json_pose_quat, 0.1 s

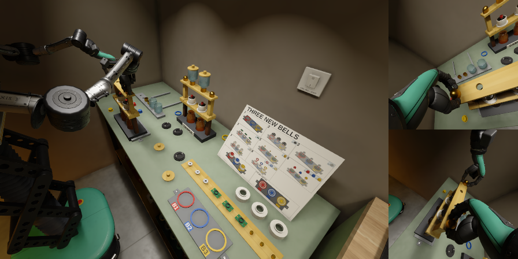R 519 -5 1050, 0 -1 -100, -1 100 -1, 24, tips 15 27 124, 24 66 125, 7 65 126, -10 40 66, -22 39 59. L 517 225 1051, 0 1 -100, -98 -21 -1, 23, tips 15 -28 125, 24 -66 125, 6 -67 125, -10 -40 66, -21 -39 59. Base. Camera 305 -808 1443, 48 61 -62, 80 -59 4
{"right": {"position": [0.519, -0.005, 1.050], "rotation": [0.002, 0.007, -1.000, 0.003], "gripper": 0.024, "thumb": [0.015, 0.027, 0.124], "index": [0.024, 0.066, 0.125], "middle": [0.007, 0.065, 0.126], "ring": [-0.010, 0.040, 0.066], "little": [-0.022, 0.039, 0.059]}, "left": {"position": [0.517, 0.225, 1.051], "rotation": [0.004, -0.778, 0.628, 0.001], "gripper": 0.023, "thumb": [0.015, -0.028, 0.125], "index": [0.024, -0.066, 0.125], "middle": [0.006, -0.067, 0.125], "ring": [-0.010, -0.040, 0.066], "little": [-0.021, -0.039, 0.059]}, "base": [0.000, 0.000, 0.000]}

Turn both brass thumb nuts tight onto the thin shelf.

{"right": {"gripper": 0.016, "thumb": [0.015, 0.028, 0.124], "index": [0.024, 0.061, 0.125], "middle": [0.007, 0.060, 0.126]}, "left": {"gripper": 0.006, "thumb": [0.015, -0.031, 0.125], "index": [0.024, -0.061, 0.125], "middle": [0.006, -0.063, 0.125]}}
